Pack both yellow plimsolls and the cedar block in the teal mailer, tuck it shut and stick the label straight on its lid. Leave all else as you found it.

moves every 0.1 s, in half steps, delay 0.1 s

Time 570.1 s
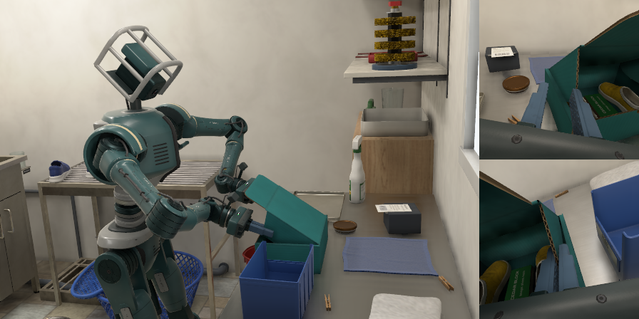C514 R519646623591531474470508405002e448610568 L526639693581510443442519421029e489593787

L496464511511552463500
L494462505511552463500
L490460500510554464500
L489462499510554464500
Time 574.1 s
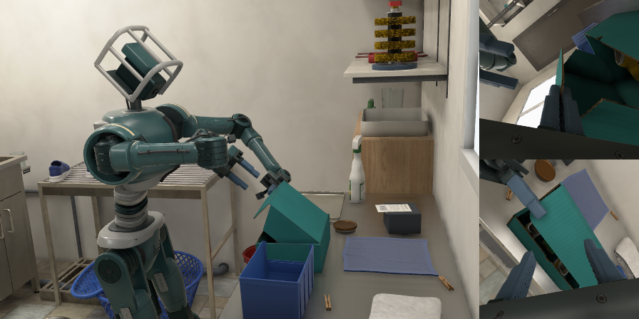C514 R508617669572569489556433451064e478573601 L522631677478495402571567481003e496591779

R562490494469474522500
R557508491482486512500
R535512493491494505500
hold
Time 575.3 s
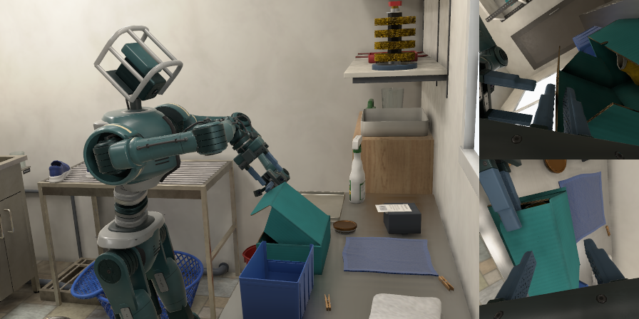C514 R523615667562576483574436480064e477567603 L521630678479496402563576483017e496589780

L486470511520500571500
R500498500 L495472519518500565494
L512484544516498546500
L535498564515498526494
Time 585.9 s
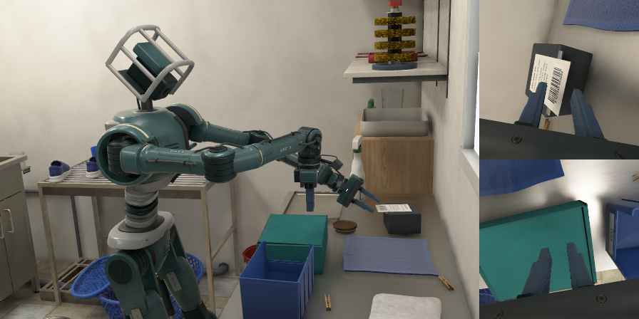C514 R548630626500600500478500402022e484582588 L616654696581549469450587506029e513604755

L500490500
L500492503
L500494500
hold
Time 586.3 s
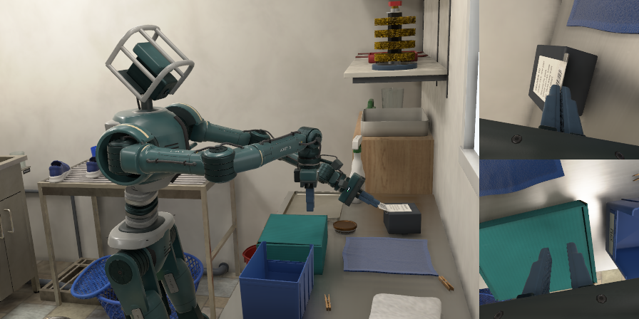C514 R548630626500600500478500402022e484582588 L618652696582548469451587506001e514603754

hold
L496484501502500499500
L496462501500500497500
L496434498499500486500
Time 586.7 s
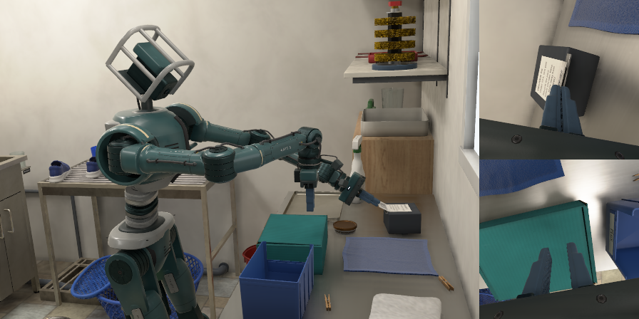C514 R548630626500600500478500402022e484582588 L617651696582548469451587506000e514603755

L491422495497502474500
L461430480496502475500
L429440465496502482500
L403454449497502487500
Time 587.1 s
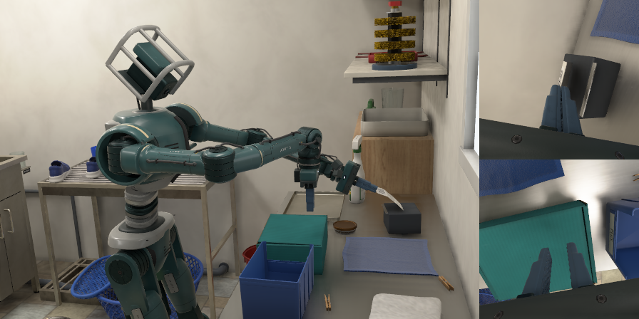C514 R548630626500600500478500402022e484582588 L614637694588536468464593505000e511604762

L391468443498504491500e481514525
L384484441498504494500e484518515
L384492441498504494500e488524504
L383500439499504493500e489532493
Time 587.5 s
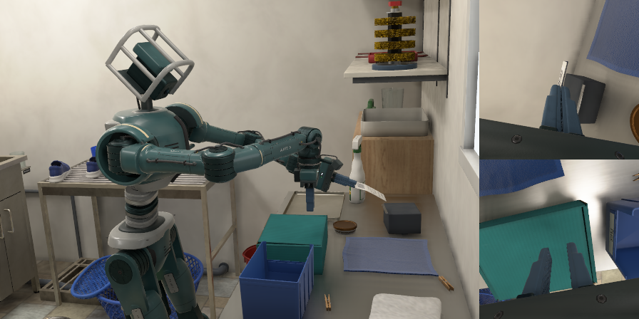C514 R548630626500600500478500402022e484582588 L591629683589529465471596504000e506608768

L383500439499504493500e492534483
L382500438498504494500e495536474
L383500439498504494500e497538464
L383500439498504494500e497542454
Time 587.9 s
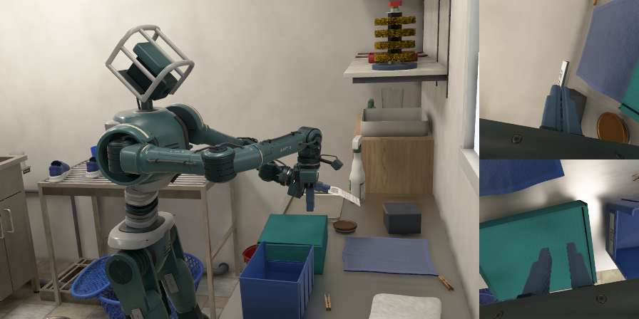C514 R548630626500600500478500402022e484582588 L567629670589524462476597504000e505615765

L383504439501504494500e494546444
L384512441499502493500e489552435
L389518443498502494500e484552431
L406520452499504496500e483546440
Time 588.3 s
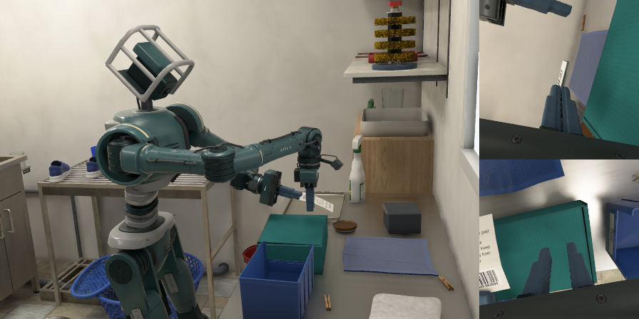C514 R548630626500600500478500402022e484582588 L542630658590520460480598504000e503624753

L427516463499502496500e483536452
L461512480
L487504493
L499502498500502500500
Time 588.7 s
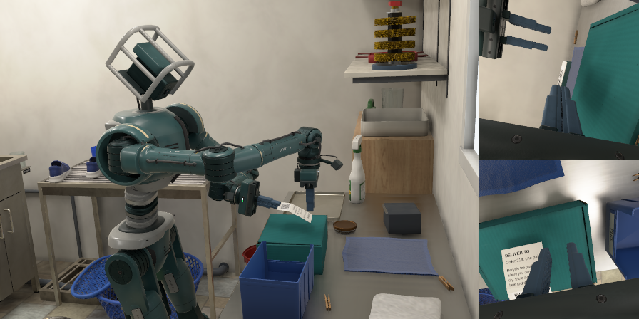C514 R548630626500600500478500402022e484582588 L526633650590517459483599504000e500632743

hold
hold
R501514520 L507526502
R502528544 L511550501
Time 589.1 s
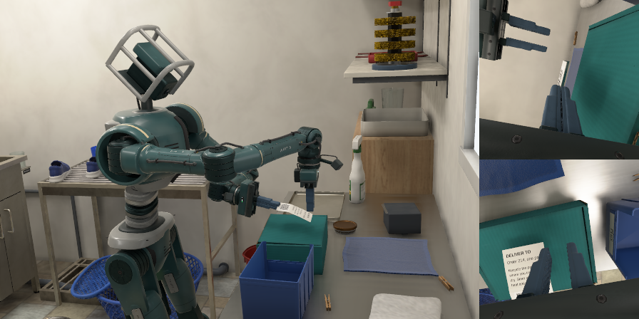C514 R548630626500600500478500402022e484582588 L526634649589517458483599504000e500632743

R504542566500502500500 L510554503
R503548572 L506540501
R500552564 L503532500
R498548550 L500528500
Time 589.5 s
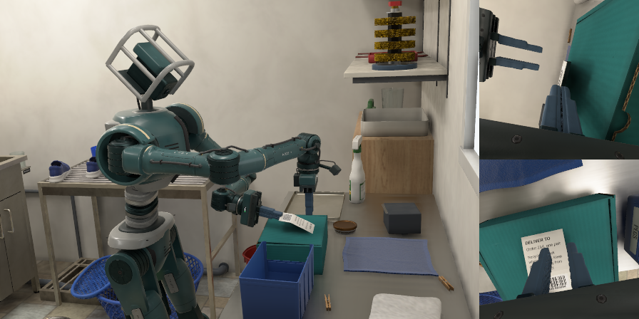C514 R548638638500600500477500403022e487586596 L528643650589517458483599504000e497634745

R495548529 L498518501
R493544511
R496528501
hold
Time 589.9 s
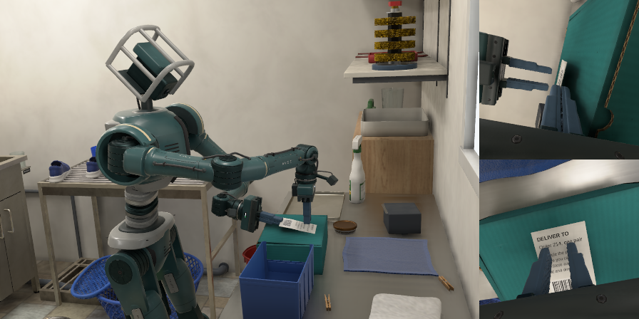C514 R548648645500600500477500403022e487591600 L528647650589517458483599504000e496635745

hold
hold
R503504498
R509514493
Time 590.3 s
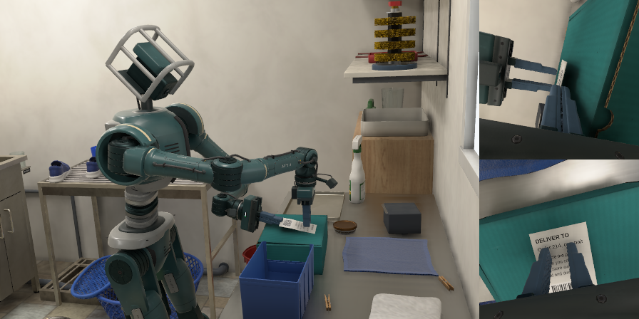C514 R548649645500600500477500403022e487592600 L528647650589517458483599504000e496635745

R511518491
R508516494
R503512498
R500512500
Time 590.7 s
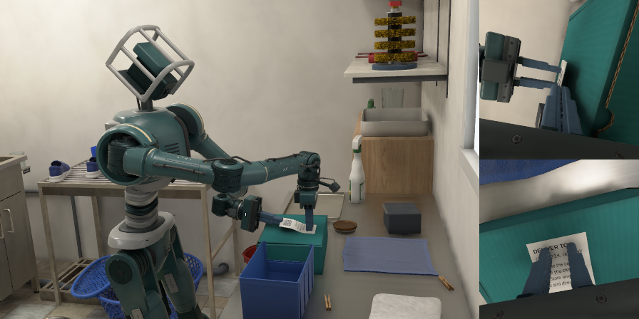C514 R549652644500600500477500403022e487593601 L528647650589517458483599504000e496635745

R500510500
hold
hold
R500510500
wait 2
R500512500
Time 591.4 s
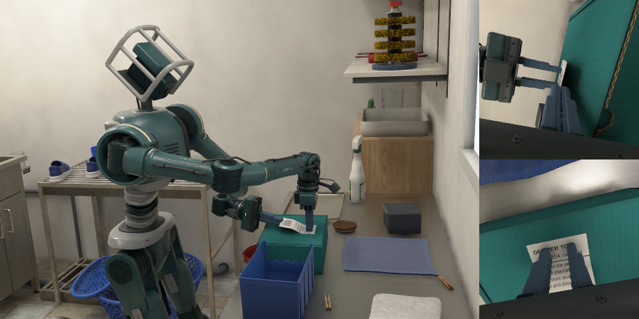C514 R549653644500600500477500403021e487594601 L528647650589517458483599504000e496635745

hold
hold
L500500500
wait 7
L502500499500500500514
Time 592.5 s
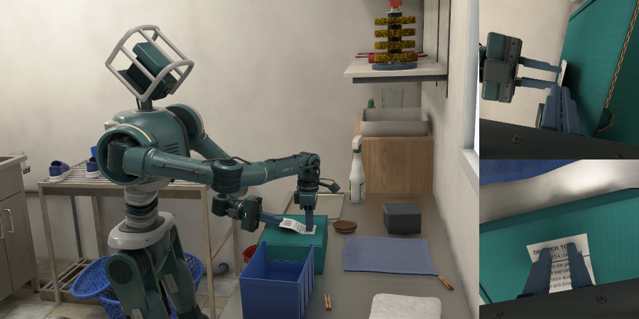C514 R549653644500600500477500403021e487594601 L528647650589517458483599504000e496635745

hold
hold
L503502500
L498500501
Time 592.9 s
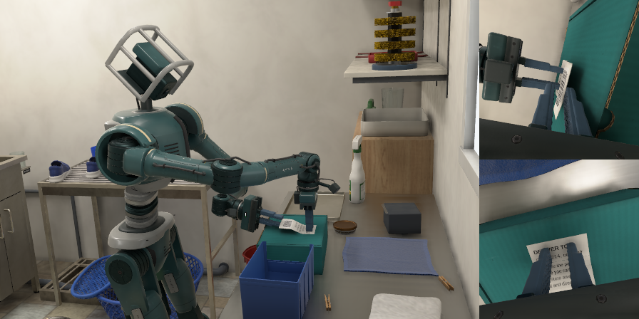C514 R549653644501600500477500403021e487594601 L528647650589517458483599504014e496635745

L490488503
L477476506501500504500
L457476511504500515500
L448480515507500525540
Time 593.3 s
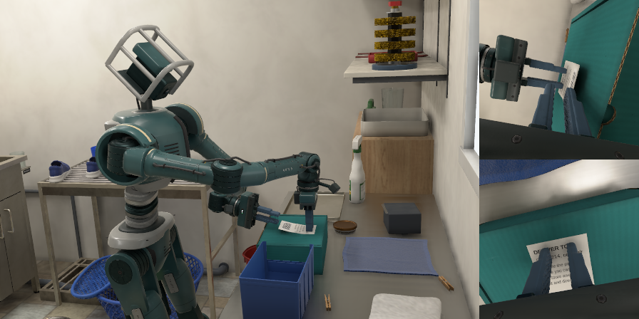C514 R549653644501600500477500403021e487594601 L524644651589519458481598504014e496635745

L453476524507500535540e502500499
R500512500 L465470533508500539540e508492501
L485466540509500537540e515484509
L503466536508500529540
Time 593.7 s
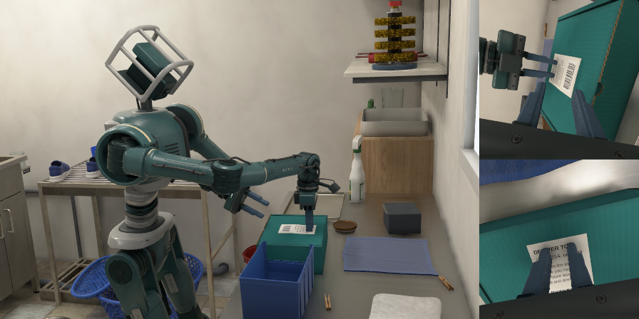C514 R549653644501600500477500403021e487594601 L515638656581543460457590510040e496635745

L509478524505500516533
hold
L503500500
hold
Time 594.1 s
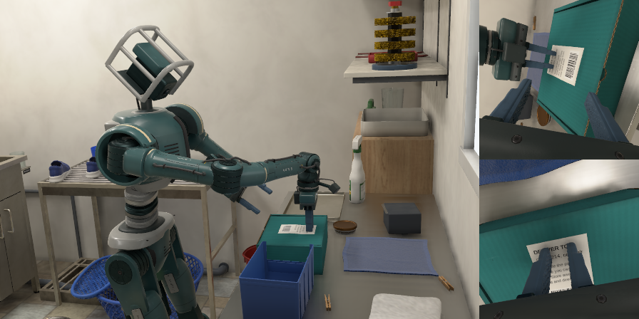C514 R549653644501600500477500403021e487594601 L515634661576552461448585513076e498633747

hold
hold
L504502499
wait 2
R502500499500500500500
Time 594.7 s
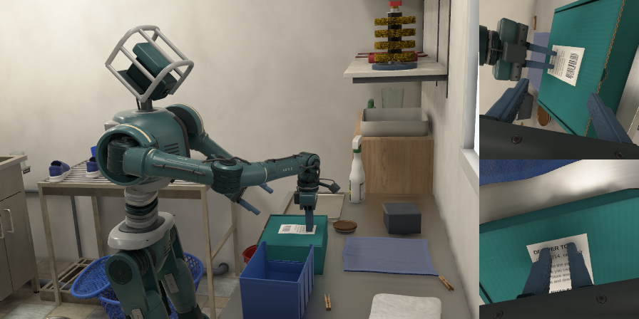C514 R549653644501600500477500403021e487594601 L516634660576552461448585512077e498633747

R500496500
R500492500
R503492500
R507498499
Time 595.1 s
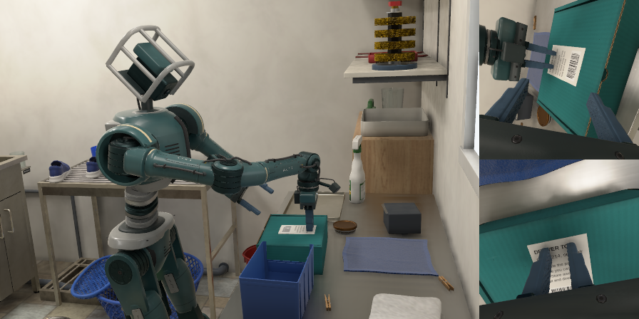C514 R549652644501600500477500403022e487594601 L516634660576552461448585512077e498633747

R507510499
R504520499498500501500
R500516500
R500512500
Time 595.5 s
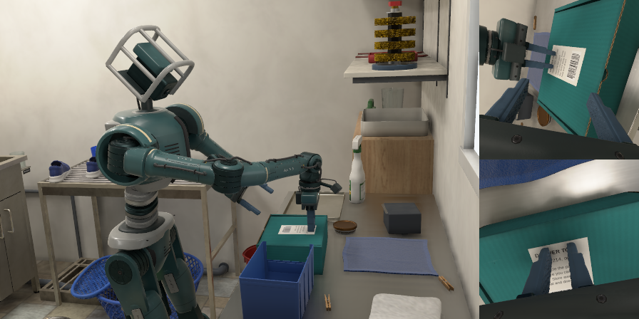C514 R551653643500600500477500403021e488594603 L516634660576552461448585512077e498633747

hold
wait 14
R500502500
R496492501
R472492507
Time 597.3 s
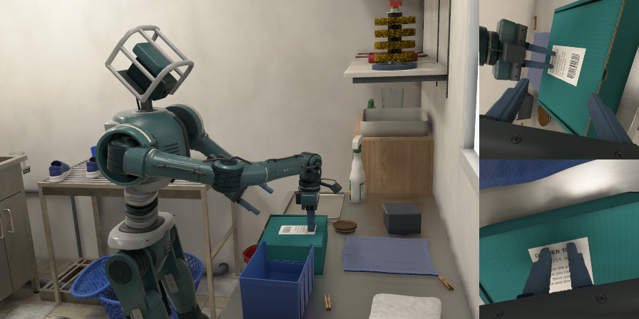C514 R551653643501600500477500403022e488594603 L516634660576552461448585512077e498633747

R450498511
R459512509
R482520504
R497516502
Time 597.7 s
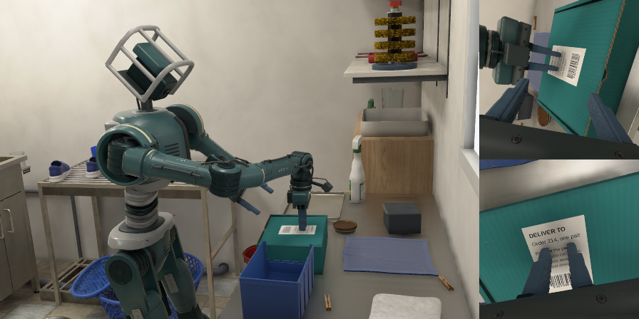C514 R544653645500600500477500403022e486595597 L516634660576552461448585512077e498633747

R498514501501500502500
hold
hold
hold
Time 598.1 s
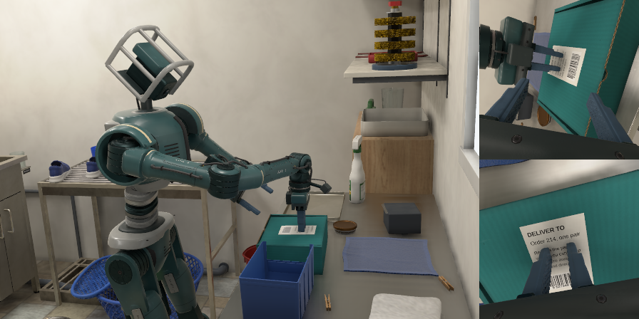C514 R543653645501600500477500403021e486596597 L516634660576552461448585512077e498633747

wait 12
R498502501
R494494502
R473492508
R456496509e490498475
R462510507e492502481
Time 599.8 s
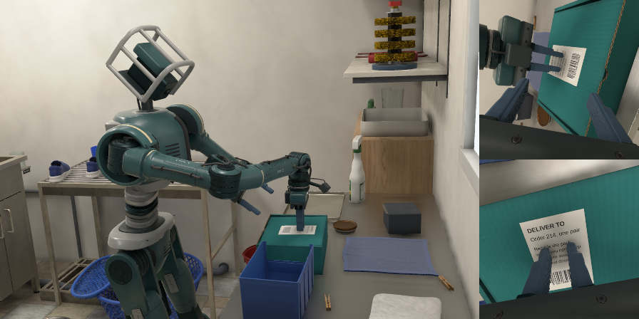C514 R541652646500600500477500403022e485596596 L516634660576552461448585512077e498633747

R482520504 L500502500
R497516502
hold
hold
hold
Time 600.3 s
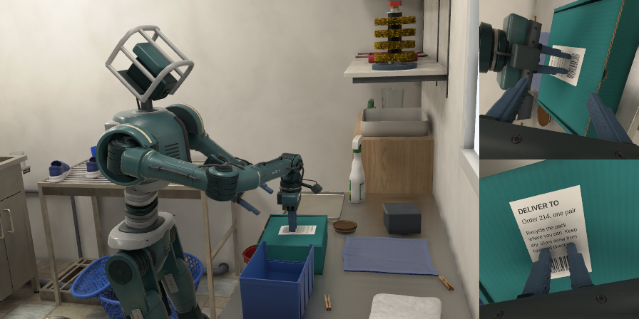C514 R536653647500600500477500403021e484596593 L516634660576552461448585512077e498633747

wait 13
R498502501
R494494502
R475492507
R456498512
R462512513
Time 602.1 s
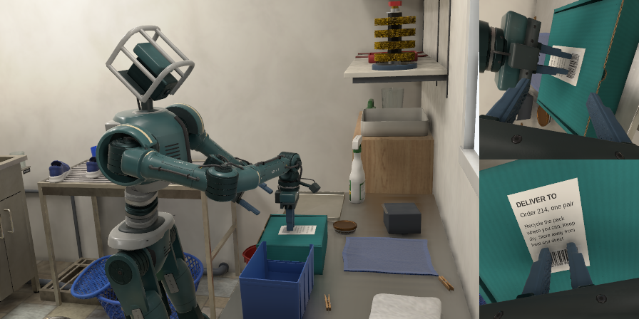C514 R533652647499600501477501403022e484596592 L515634660576552461449585512076e498633747

R476522511
R487522510
R492516506
hold
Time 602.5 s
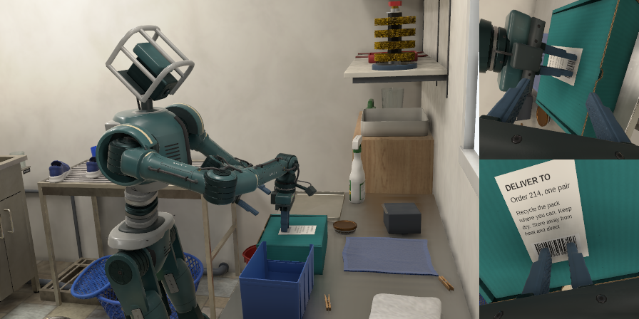C514 R530654648495600503475502403022e483598590 L514635661576551460449585513075e498633748

hold
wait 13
R494490505493496488540
R492464503493496488540
R492434496493496488540
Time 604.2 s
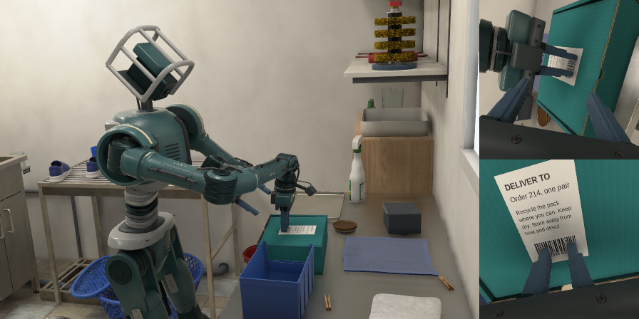C514 R530653648494600503475502403027e483597590 L514634661576551460449585512076e498633748

R496414482494498489540e499450480
R496398475497500492540e498442478
R494394477498500497540e495442478
R494408479 Le500504497
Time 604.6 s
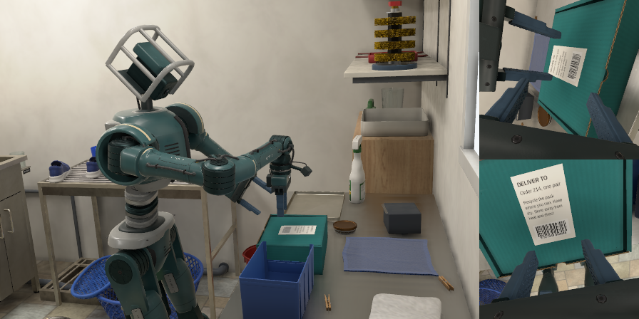C514 R528636646500600500477500403063e482588587 L516634660576552461449585512077e498632747

R495430484
R498460491
hold
hold
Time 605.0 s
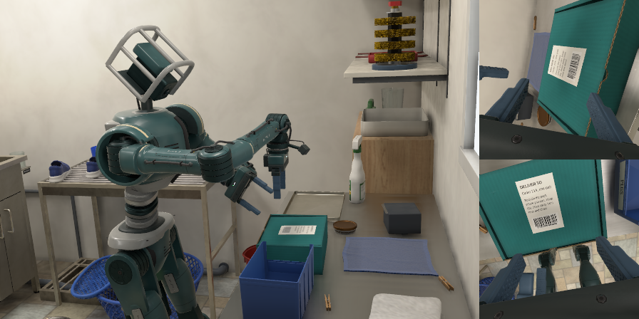C514 R527620642500600500477500403094e482580584 L516634660576552461448585512077e498633747

hold
R501520504500500500460 L515494529501500512500
R503538510500500500460 L530486558506500523500
R506548513500500500460 L541480577509500531500
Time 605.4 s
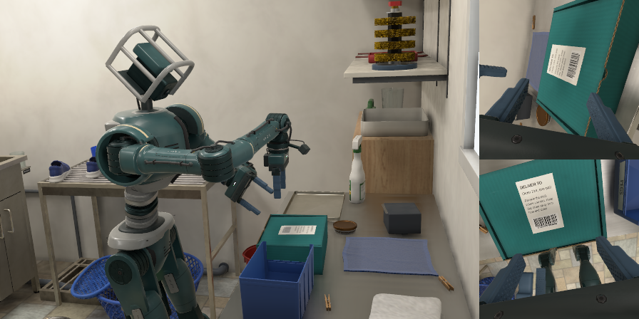C514 R527622642500600500477500403091e482581584 L517634662574555461446583513077e499632749

R506548513500500500460 L542480582509500534500
R504550512502500499460 L543478583507500535500
R503550513500500500460 L541478585507500535500
R506548513500500500466 L538480577508500532500
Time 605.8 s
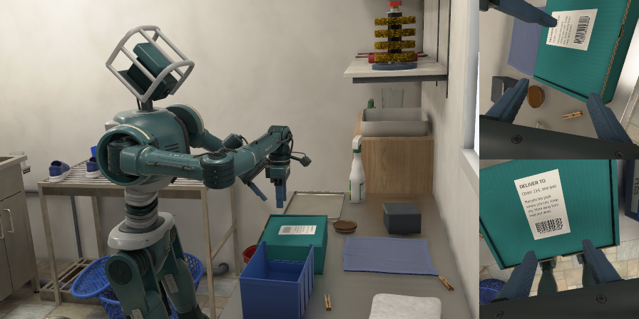C514 R528632645500600500477500403055e483586586 L526629679559573465428567517077e499622766

R506548513 L530484563507500528500
R506548511 L516490536
R503548510 L504496512502500506500
R503542508
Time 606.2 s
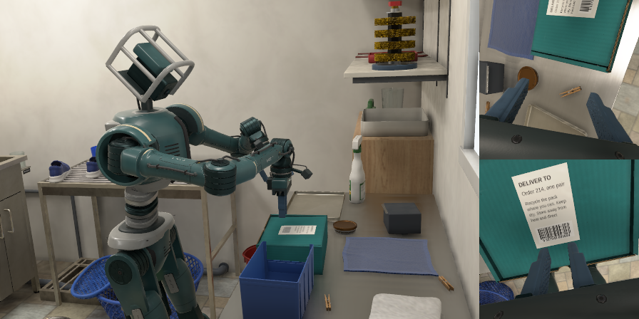C514 R529642648500600500477500403021e483591589 L532625692545583468417552520077e498614776

R501536502
R500532500 L500502500
R498530501
R500522500
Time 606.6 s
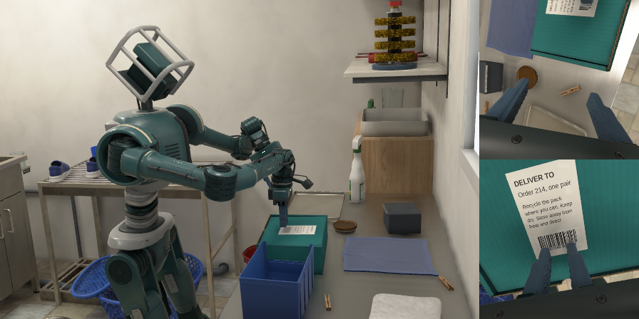C514 R529651649500600500477500403021e483596590 L532625692544584468416551520077e498614776

R500516500
R500512500
R500510500
R500512500
